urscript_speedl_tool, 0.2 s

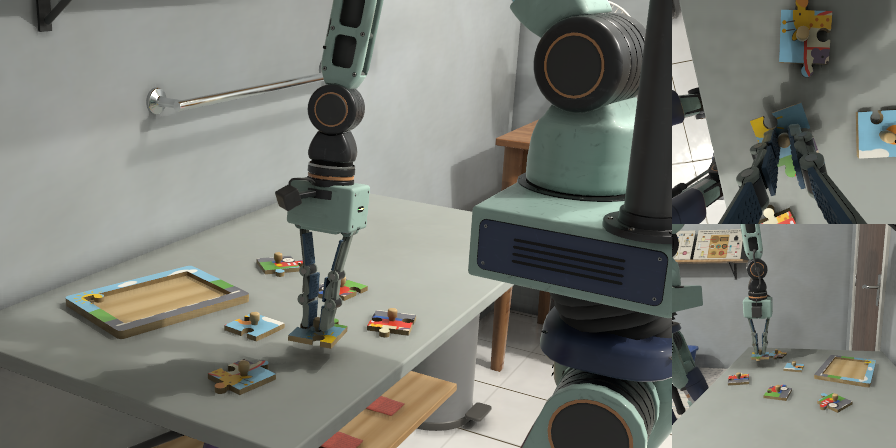R -11 488 1161, -6 99 -12, -90 0 44, 14. Base. Camera 1303, 1 30 96, 100 -3 0

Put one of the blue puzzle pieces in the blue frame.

speedl(in_tool([0.002, 0.050, -0.025, -0.04, 0.00, 0.31]), a=5)
rq_move(241)
set_base([0.000, 0.000, 0.00])
